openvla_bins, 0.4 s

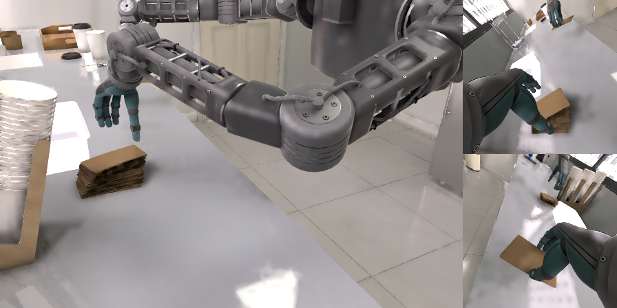R -329 -265 1345, 0 90 44, 2 44 -90, 52, tips 15 13 124, 21 78 125, 4 81 125, -12 74 122. L -234 -59 867, -2 88 47, 67 36 -65, 86, tips 15 4 125, 21 -97 125, 4 -96 126, -12 -98 122. Base. Camera 472, 0 -89 -45

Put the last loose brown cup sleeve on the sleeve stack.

128 128 128 128 128 128 99 128 128 128 128 128 128 128 128 128 128 128 128 186 127 97 128 128 128 228 128 128 128 128 128 128 128 128 128 128 128 128 128 128 128
